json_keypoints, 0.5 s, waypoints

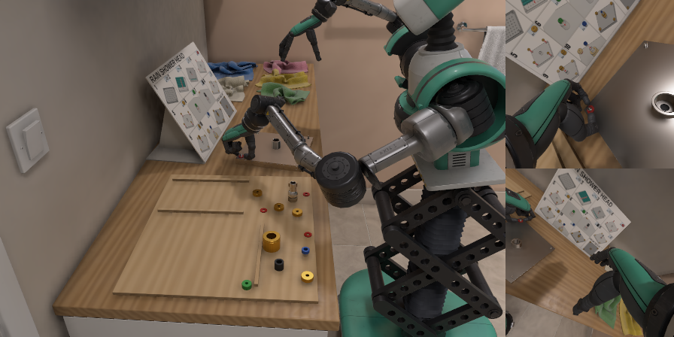R 400 -328 239, 0 0 -100, 100 0 0, 96, tips 15 -12 123, 21 106 124, 4 106 125, -13 107 122, -28 104 102. L 571 -30 15, -1 0 -100, -88 48 0, 10, tips 18 -29 107, 18 -63 107, 6 -45 65, -9 -41 58, -22 -41 52. Base. Camera 398 1110 625, 10 -87 -49, -99 -10 -3
{"right": {"points": [400.0, -328.1, 358.7, 341.7, -327.8, 238.9, 457.7, -327.8, 238.5], "thumb": [15.0, -12.0, 123.1], "index": [21.1, 105.7, 124.2], "middle": [4.0, 106.3, 125.3], "ring": [-12.5, 106.7, 121.6], "little": [-28.1, 104.4, 102.2]}, "left": {"points": [571.5, -29.1, 134.7, 557.7, -22.4, 14.8, 583.9, -36.7, 14.7], "thumb": [18.0, -29.0, 106.7], "index": [18.5, -63.1, 107.4], "middle": [6.3, -44.6, 64.7], "ring": [-9.5, -41.1, 57.9], "little": [-21.5, -40.7, 52.4]}, "base": [0.0, 0.0, 0.000]}

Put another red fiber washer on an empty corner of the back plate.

{"right": {"points": [400.0, -328.1, 358.7, 341.6, -327.7, 238.9, 457.6, -327.8, 238.5]}, "left": {"points": [571.6, -29.2, 138.4, 556.3, -21.6, 18.4, 585.6, -37.6, 18.3], "thumb": [17.0, -26.7, 106.7], "index": [17.5, -66.5, 107.5], "middle": [6.3, -43.6, 68.4], "ring": [-9.5, -41.1, 60.6], "little": [-21.7, -39.7, 55.1]}, "base": [0.0, 0.1, 0.000]}
